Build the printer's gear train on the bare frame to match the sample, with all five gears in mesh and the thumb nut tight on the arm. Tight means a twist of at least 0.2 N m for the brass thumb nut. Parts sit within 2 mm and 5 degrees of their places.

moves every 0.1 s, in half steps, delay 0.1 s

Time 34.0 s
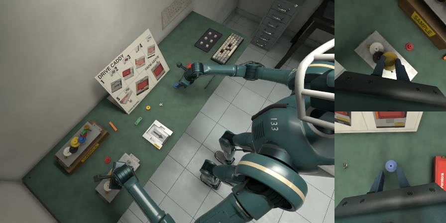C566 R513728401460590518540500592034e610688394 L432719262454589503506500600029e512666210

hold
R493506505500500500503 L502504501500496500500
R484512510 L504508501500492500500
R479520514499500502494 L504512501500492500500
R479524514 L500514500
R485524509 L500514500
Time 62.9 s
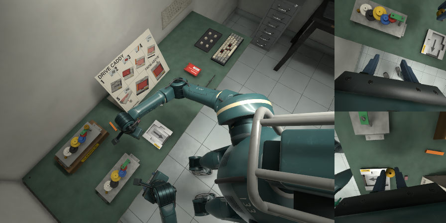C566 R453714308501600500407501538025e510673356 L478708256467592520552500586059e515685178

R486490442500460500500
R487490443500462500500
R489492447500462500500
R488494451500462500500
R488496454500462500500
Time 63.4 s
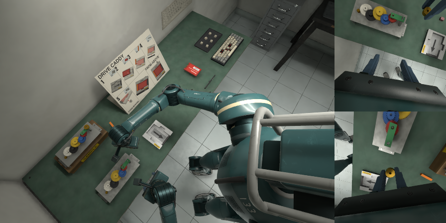C566 R450712294500600501400500503025e502671346 L478708256466592520552500586059e515685178

R489502450500462500500
R487508437500464500500
R487512440500470500500
R489510460499478502500
R494510482499486502500
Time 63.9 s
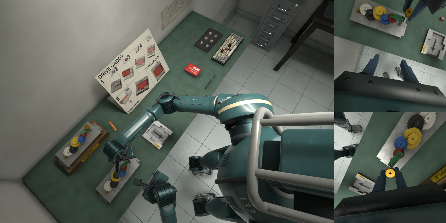C566 R447714281500600501403500475025e497670336 L478708256467592520552500586059e515685178

R499506492
R500502497500498500500
R500500497
hold
R500500500
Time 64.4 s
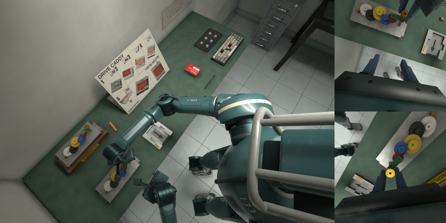C566 R447714279500600501404500471025e497670335 L478708256467592520552500586059e515685178

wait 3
R500502500
R499506502
R499510502e503510497
R500512500
R501510498
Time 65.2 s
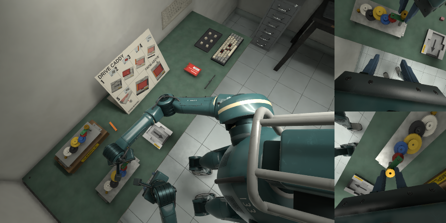C566 R447716279500600501404500471025e497671334 L478708256467592520552500586059e515685178

R502510501
hold
hold
R500502503501520498500
R500502503500544500500
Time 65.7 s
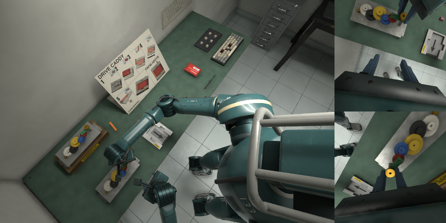C566 R447717279500600500403500476025e498672334 L478708256466592520552500586059e515685178

R500502503500574500500
R502502501502592501500
R502502501502604501500e509522486
R500502500502606501500
R502502501502604501500
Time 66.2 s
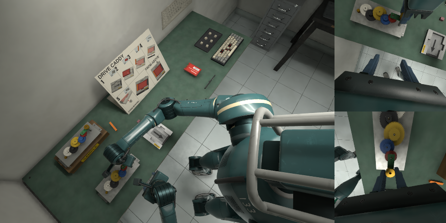C566 R447717279500600500415500553025e499676332 L478708256467592520552500586059e515685178

R502502501502606501500e503506497
R502502501500604503500
R502502501500604503500e500498503
R502502501502604501500
R502502501502604501500e497496500
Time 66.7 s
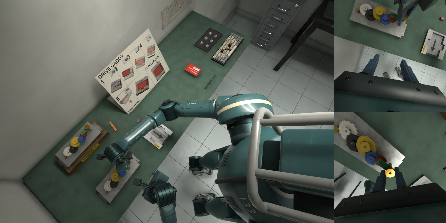C566 R447717280500600500492500600025e500677331 L478708256466592520552500586059e515684178

R502502501502606501500
R502502501502604501500e497496503
R502502501502604501500
R502502501502604501500e498500499
R502502501502604501500e498500499
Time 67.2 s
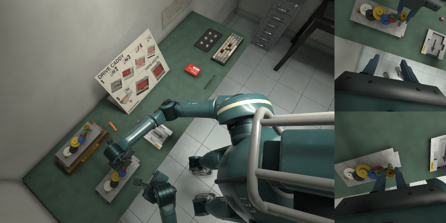C566 R447717280500600500576500565025e500677331 L478708256467592520552500586059e515685178

R500502500502606501500
R500502500502604501500e498498499
R500502500502600501500
R500502500500584500500
R500502500499562502500
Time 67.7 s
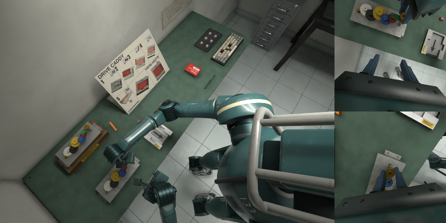C566 R447717280501600500598499482025e500678330 L478708256466592520552500586059e515685178

R500502500502534501500
hold
hold
hold
R500502500500498500515
R500502500500500500509
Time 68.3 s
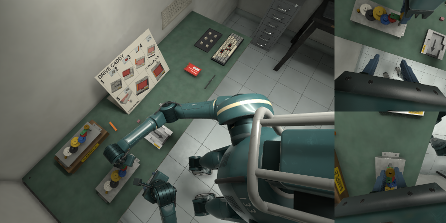C566 R447717280501600501594500467024e500679330 L478708256466592520552500586059e515685178

hold
hold
R500500500499488502500
R500500500500466500500
R500500500500440500500
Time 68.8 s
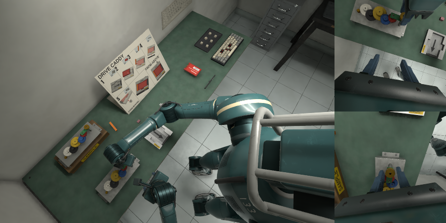C566 R447718280500600501597500477034e500678330 L478708256467592520552500586059e515685178

R500498500498416499500
R500498500500400497500
R500500500500394497500
R500500500498394499500
R499500502498394499500
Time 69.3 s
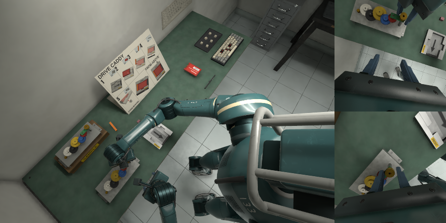C566 R447718280500600501586499551034e498673334 L478708256467592520552500586059e515685178

R499498502498394499500
R500500500500394497500
R500500500500394497500
R500500500498394499500
R499500502498394499500
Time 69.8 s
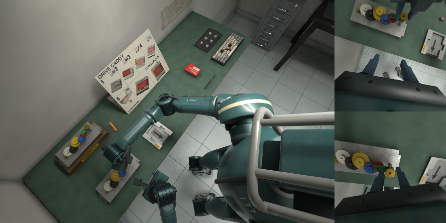C566 R447717280500600500498500600034e496668336 L478708256467592520552500586059e515685178

R502500501498394499500
R500500500498394499500
R500500500498394499500e497492503
R500500500501394498500
R500500500501394498500
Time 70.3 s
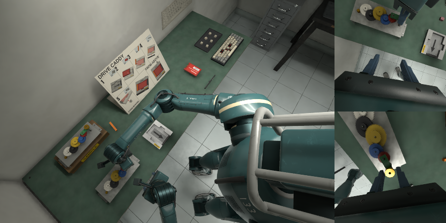C566 R447718280500600500423500563034e495665337 L478708256467592520552500586059e515685178

R500498500498394499500
R499500502498392499500
R499500502498394499500
R500500500500394497500
R500498500500394497500
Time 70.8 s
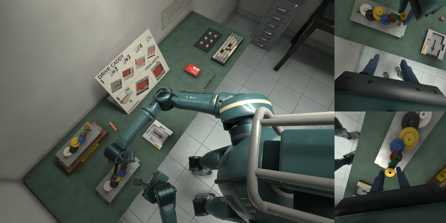C566 R447717280500600500407500464034e494661338 L478708256467592520552500586059e515685178

R500500500500392497500
R500500500500394497500
R500500500498392499500
R500500500498392499500
R502500501500394497500
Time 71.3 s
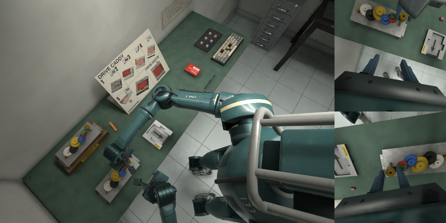C566 R447717280500600500467500406034e493658338 L478708256467592520552500586059e515685178

R500498500500394497500
R500500500498394499500
R500500500498404499500
R499500502500426500500
R498498499500452500500
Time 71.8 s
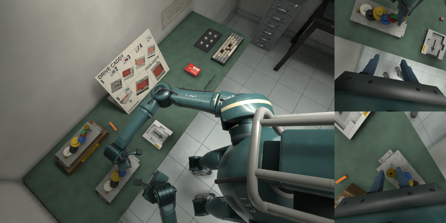C566 R447717280500600500554500416034e493656339 L478708256467592520552500586059e515685178

R500500500500478500500
hold
hold
R500500500500500500467
hold
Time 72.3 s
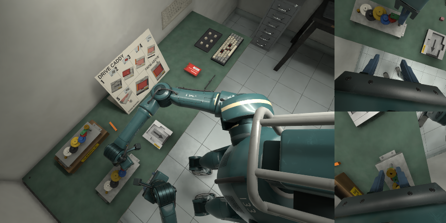C566 R447717280500600500566500425032e493655339 L478708256467592520552500586059e515685178

hold
R497500503
hold
hold
R497500503502514501500
R497500503502534501500
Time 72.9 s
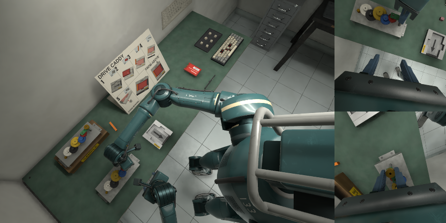C566 R447717279500600500564500423025e493655339 L478708256466592520552500586059e515685178

R497500503502560501500
R497500503502586501500e504512501
R497500503502604501500
R497500503503610503500
R496500505503610503500
